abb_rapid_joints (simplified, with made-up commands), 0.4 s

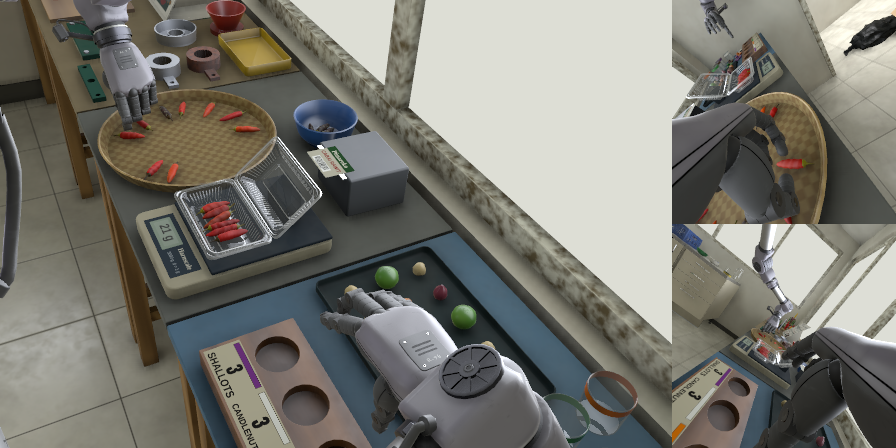R joints -5 25 117 92 -87 -67, 351 -156 887, 0 50 -86, 0 86 50, 96, tips 15 -12 123, 26 105 124, 5 106 125, -16 106 122, -40 102 103. L joints -4 57 67 96 -86 -113, 287 574 769, 1 -1 -100, -6 100 -1, 11, tips 15 -28 108, 22 -64 110, 5 -43 74, -11 -40 66, -27 -37 59. Torso joints 468. Base. Camera 108 -492 1432, 39 65 -65, 88 -47 6
T_ROB_R: MoveAbsJ [-4.6,25.3,116.9,91.5,-87.3,-67.3], v10, fine, tool0;
T_ROB_R: g_MoveTo 96.0;
T_ROB_R: Set_thumb [15.0,-12.1,123.1];
T_ROB_R: Set_index [25.9,105.4,124.4];
T_ROB_R: Set_middle [5.0,106.3,125.3];
T_ROB_R: Set_ring [-16.1,106.2,121.7];
T_ROB_R: Set_little [-39.7,102.0,103.2];
T_ROB_L: MoveAbsJ [-4.4,57.0,67.0,96.5,-86.1,-113.3], v10, fine, tool0;
T_ROB_L: g_MoveTo 10.8;
T_ROB_L: Set_thumb [15.4,-28.1,108.2];
T_ROB_L: Set_index [22.5,-64.3,109.6];
T_ROB_L: Set_middle [5.0,-43.5,74.2];
T_ROB_L: Set_ring [-11.3,-40.2,65.9];
T_ROB_L: Set_little [-27.0,-37.5,59.4];
Set_torso [467.9];
Set_base [0.0,0.0,0.0];

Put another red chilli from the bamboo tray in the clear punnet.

T_ROB_R: MoveAbsJ [-4.6,25.4,116.9,91.6,-87.3,-67.3], v10, fine, tool0;
T_ROB_L: MoveAbsJ [-4.4,54.7,67.9,93.6,-85.4,-112.0], v50, fine, tool0;
T_ROB_L: g_MoveTo 8.9;
T_ROB_L: Set_thumb [15.4,-30.1,108.2];
T_ROB_L: Set_index [22.5,-62.3,109.6];
T_ROB_L: Set_middle [5.0,-43.5,74.3];
T_ROB_L: Set_ring [-11.5,-39.8,65.5];
T_ROB_L: Set_little [-27.0,-37.5,59.5];
Set_base [0.0,-0.1,0.0];
